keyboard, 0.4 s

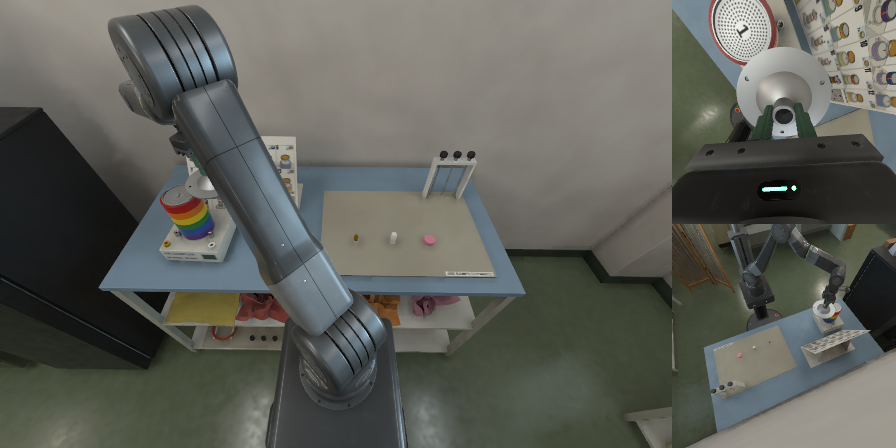R -366 484 630, 1 100 0, 41 0 91, 29. Base. Head 1 49. Camera 1571, 0 76 65, 100 0 0

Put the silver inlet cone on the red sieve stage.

> a88 r11 s6 x8
